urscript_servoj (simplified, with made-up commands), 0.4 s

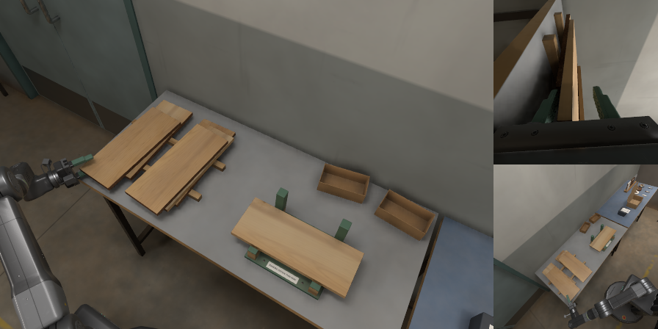R joints -63 79 46 90 -88 34, 554 477 56, 90 -44 -2, 2 0 100, 54. Torso joints 471. Base. Camera 159 -446 1148, 51 31 -80, 52 -86 0
servoj([-1.0977, 1.3793, 0.7966, 1.5773, -1.5423, 0.5962])
rq_move(130)
set_torso([0.471])
set_base([0.000, 0.000, 0.0000])

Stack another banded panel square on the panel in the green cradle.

servoj([-1.0946, 1.3771, 0.8028, 1.5704, -1.5317, 0.5988])
rq_move(223)
set_base([0.000, 0.000, -0.0002])
